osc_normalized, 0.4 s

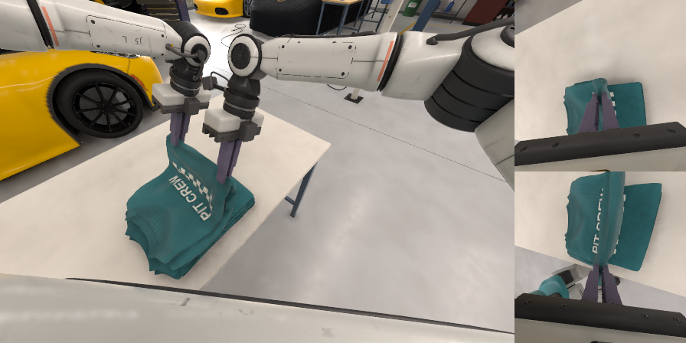R 395 117 216, -32 25 -91, 74 -54 -41, 7. L 515 286 217, -12 40 -91, 78 -52 -33, 8. Base. Head 6 52. Camera 145 7 564, 62 6 -78, 10 -100 0

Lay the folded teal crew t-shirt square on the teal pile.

[0.072, -0.054, -0.185, 0.013, 0.017, 0.002, 0.91, 0.071, -0.052, -0.183, 0.024, 0.022, 0.007, 0.92, 0.000, 0.000, 0.000, 0.000, 0.000]
